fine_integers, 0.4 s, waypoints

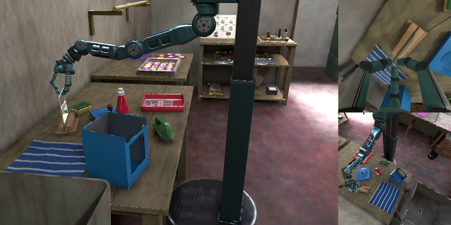R 737 206 958, 7 33 -94, -88 -43 -21, 14, tips 0 -16 151, 13 8 151, -12 7 151. Base. Camera -139 1359 1431, 25 -88 -40, -96 -27 -1
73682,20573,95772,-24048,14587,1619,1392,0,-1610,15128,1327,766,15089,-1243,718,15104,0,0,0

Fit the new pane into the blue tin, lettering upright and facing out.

73704,20575,94520,-24043,14588,1598,986,0,-1799,15232,998,547,15280,-833,481,15280,-1,0,4
